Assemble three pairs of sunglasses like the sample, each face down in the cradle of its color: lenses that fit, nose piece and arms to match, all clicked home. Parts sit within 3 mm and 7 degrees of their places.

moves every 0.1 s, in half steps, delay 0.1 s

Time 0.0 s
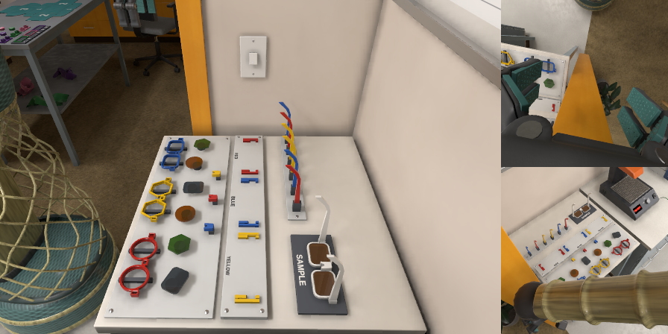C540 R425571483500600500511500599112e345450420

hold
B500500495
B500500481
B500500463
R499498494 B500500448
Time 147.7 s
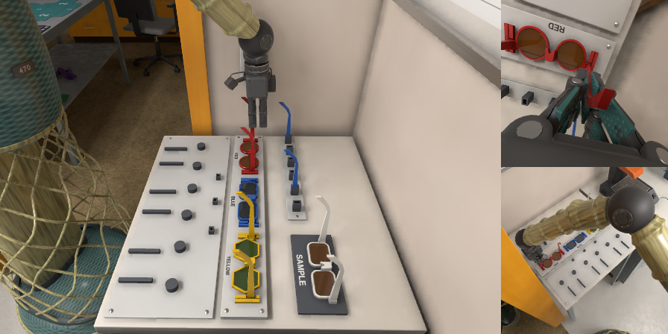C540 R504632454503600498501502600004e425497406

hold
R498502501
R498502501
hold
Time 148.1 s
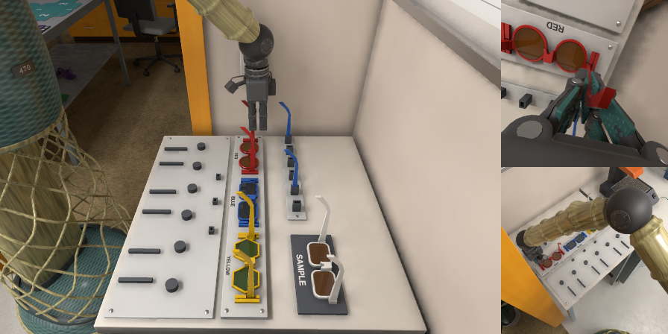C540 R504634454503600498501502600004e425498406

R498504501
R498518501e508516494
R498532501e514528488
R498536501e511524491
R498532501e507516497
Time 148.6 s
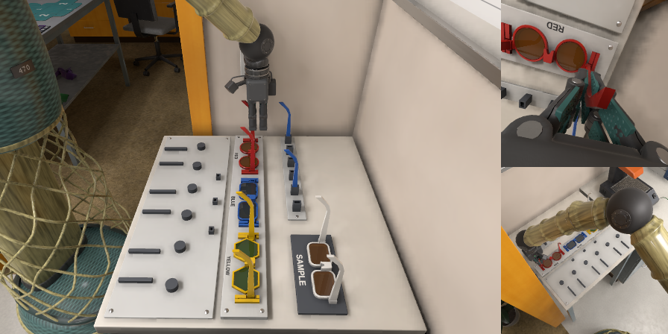C540 R504634454502600498501502600004e426500405

R498516501e503506490
R498496501e499498487
R498494501
R498494501
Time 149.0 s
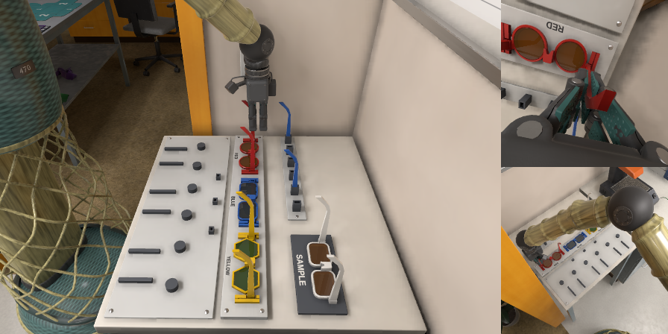C540 R504634454502600498501502600004e426500402

hold
hold
hold
R500502500
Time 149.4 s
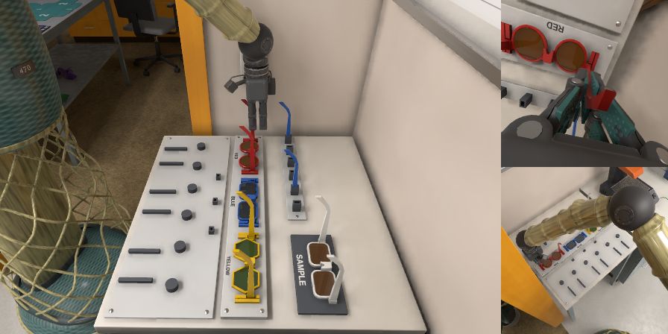C540 R504634454503600498501502600004e426500402

R498504501500500500519
R498504501
hold
hold
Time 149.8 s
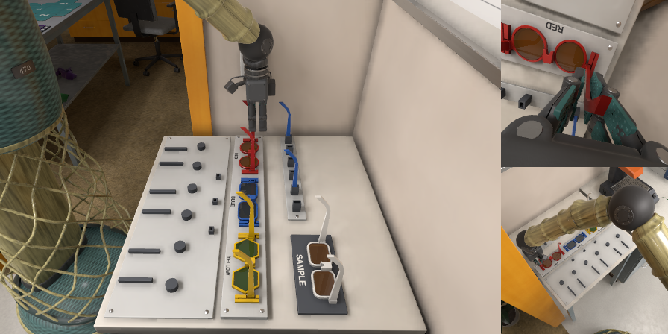C540 R504634454503600498501502600021e426500402

hold
hold
R517500499
R535502501
R545508505502498499500
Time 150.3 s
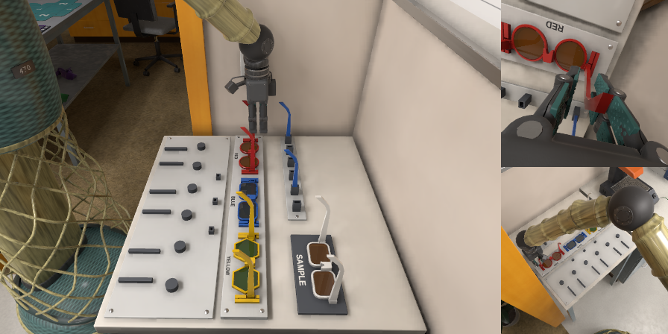C540 R505634454503600498501502600025e427501402

R549512510504498498500
R555508508
R562502505
R564500502
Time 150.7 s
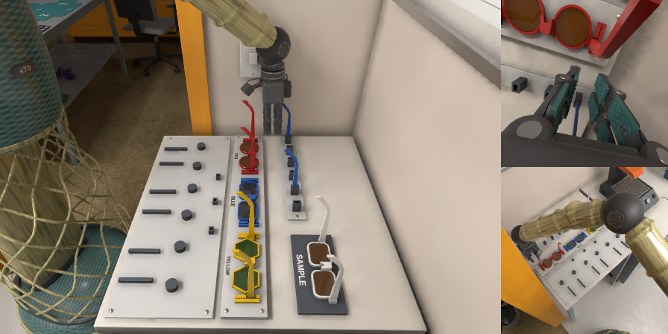C540 R516636455503600500500500600025e431510403

R558500500e517548504
R543500500
R528500499
R513498501
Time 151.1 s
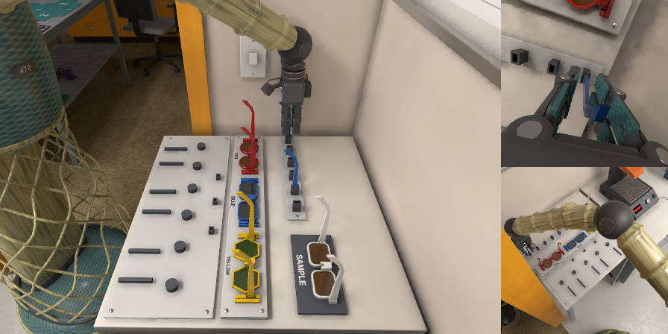C540 R528636455503600500501500600025e435520405

hold
R500500500
hold
hold
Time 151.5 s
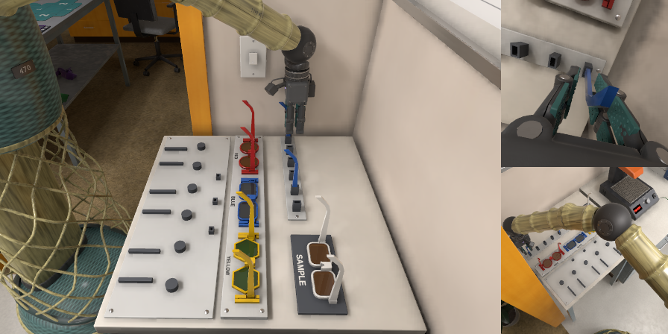C540 R530636455503600500500500600025e435522405

hold
R500500500500500500475
R500500500
hold
hold
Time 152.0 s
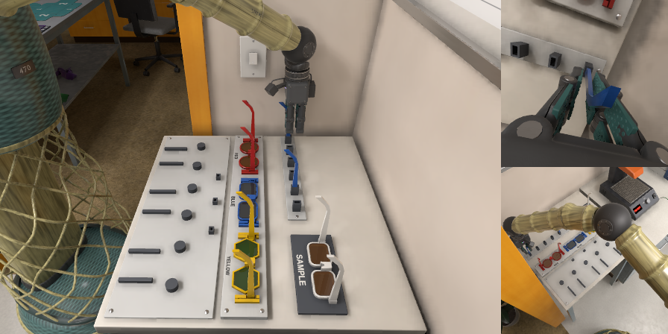C540 R530636455503600500500500600006e435522405

hold
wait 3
R500490500
R503480501
R503468501
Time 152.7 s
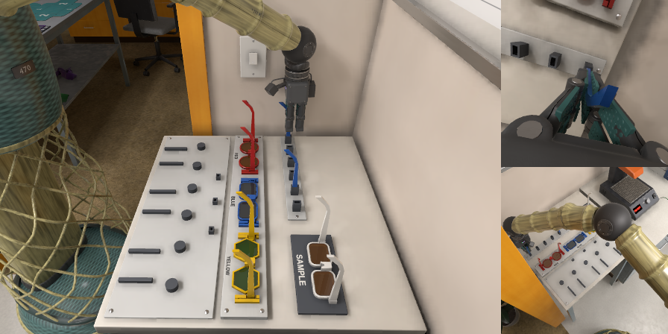C540 R530636455503600500500500600004e435521405

R500456500
R498440496
R494430490
R483432464
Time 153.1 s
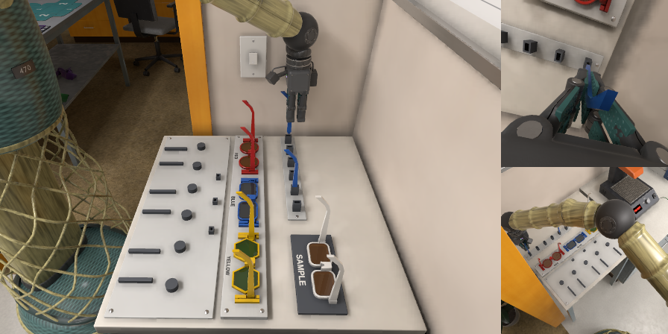C540 R530626455503600500500500600004e433516405

R470446439e474444442
R461470416501500502500
R457490405
R455498402502500504500
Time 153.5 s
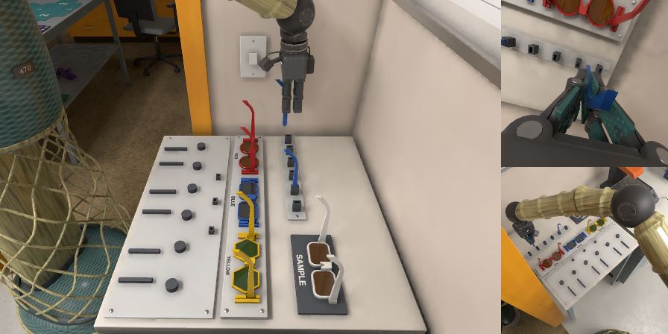C540 R525615443504600500500500600004e427503394

R453500402500502504500e471468423
R453500402e470470426
R455502406e470474432
R464514422
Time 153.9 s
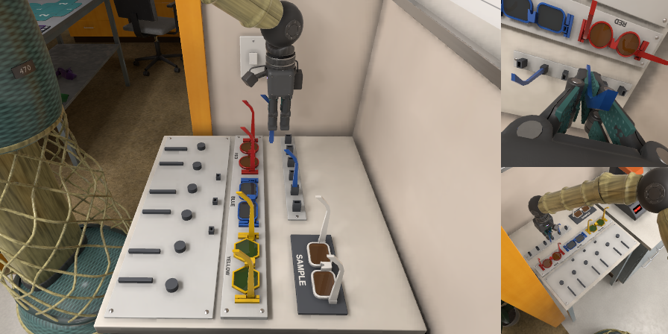C540 R514615422502600500501500600004e421495378

R472528442499500503500
R486536471
R496532491
R500518500
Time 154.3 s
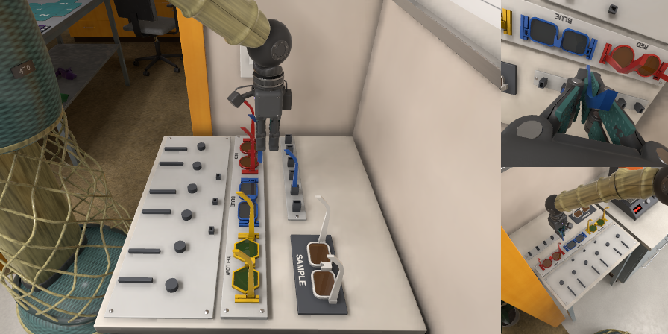C540 R508620409501600500501500600004e417494369

R500504500
hold
hold
R492516501
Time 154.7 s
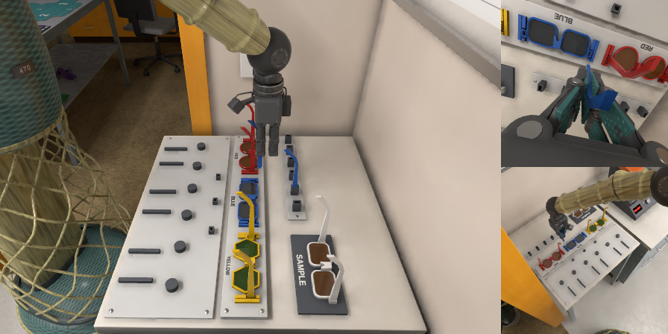C540 R508622408501600500501500600004e418495369

R481532501499500498500
R477538501
R479534502501500497500e501504497
R486528502501500497500e503508497
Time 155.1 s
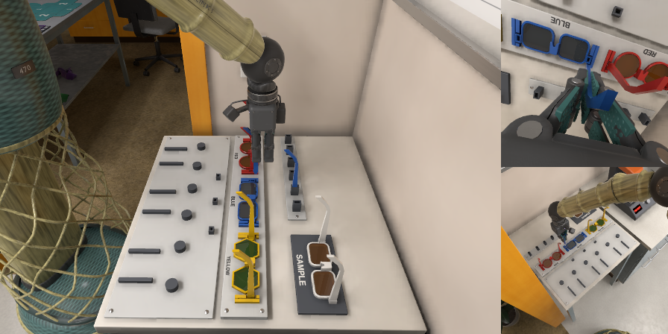C540 R505628408502600499501501600004e419496370

R496520500e504508500
R500518500e507510501
R499516503e507510501
R498510501e504506500
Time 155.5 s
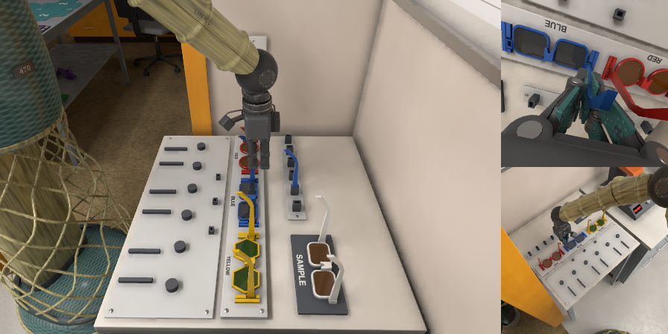C540 R504633409503600500501500600004e420497370

Re501502502
R500502500
hold
R500504500
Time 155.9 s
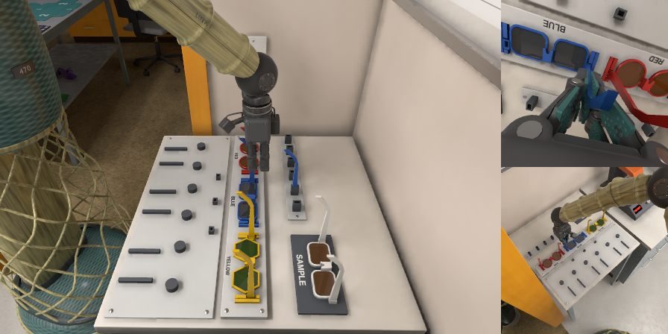C540 R503634409503600500501500600004e420498370

R500518500
R498532501
R498536501
R498532501
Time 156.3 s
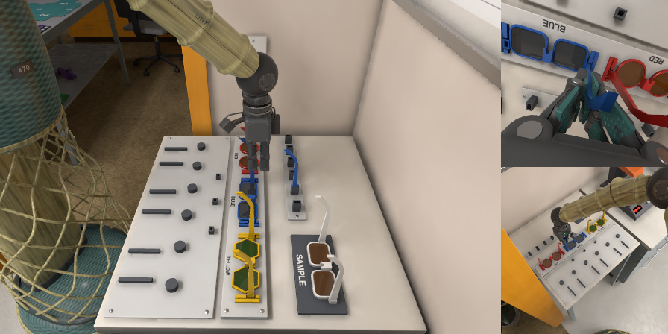C540 R503635409503600500501500600004e421499370

R498514501
R498496501
R498492501
R500492500
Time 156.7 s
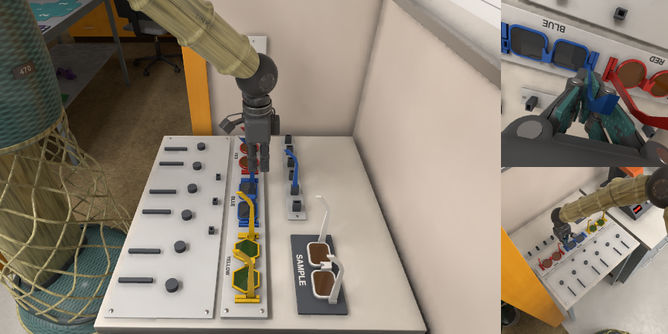C540 R503635409503600500501500600004e420498370

Re500500496
R500498500
hold
hold
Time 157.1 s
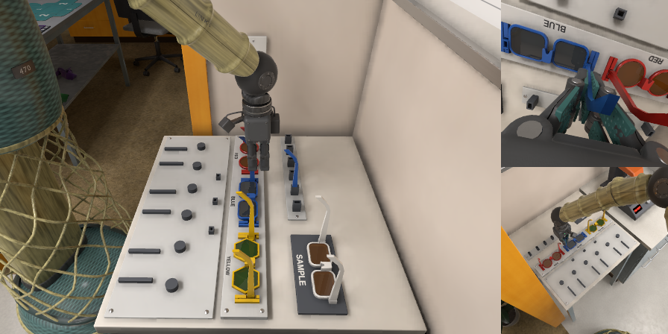C540 R503634409503600500501500600004e420498370

hold
R500504500
R500508500500500500519
hold
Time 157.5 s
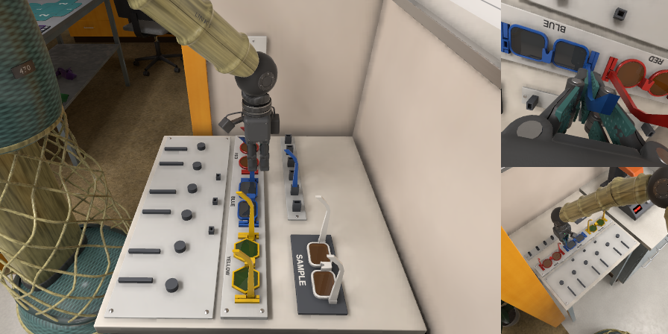C540 R503634409503600500501500600004e420498370

hold
hold
hold
hold
R503484501
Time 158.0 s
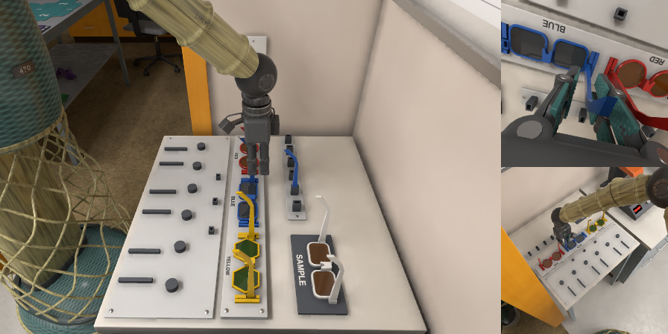C540 R503635409503600500501500600025e420498370

R507462501
R511432500e482472492
R515410500e475464491
R521396498e473462492
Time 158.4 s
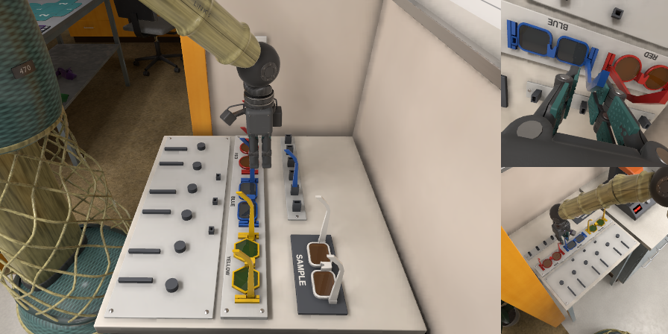C540 R505627409503600500501500600025e418495369

R528400495e478472494
R554430480e500504496
R580472467500502500500e525538498
R587510464500504500500e539560501
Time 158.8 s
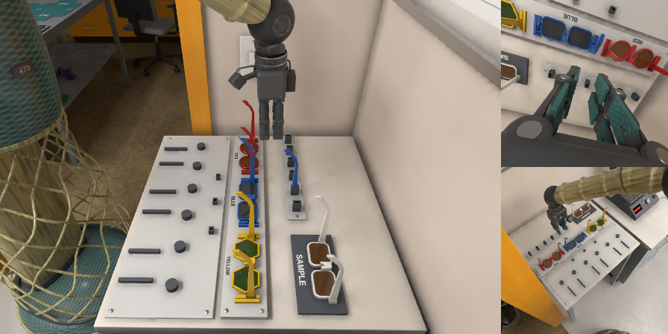C540 R512606407503600500501500600025e414490368

R574532470e541564505
R544552482e535558505
R519566492e526546505
R508576499e524544505
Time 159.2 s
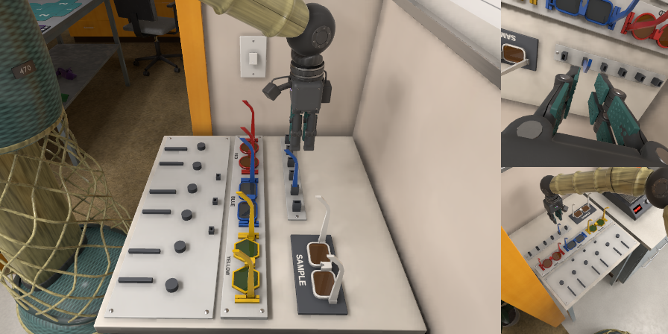C540 R527612400503600500503500600025e422502368

R507578501e521544504
R507574501
R504566500
R502550499
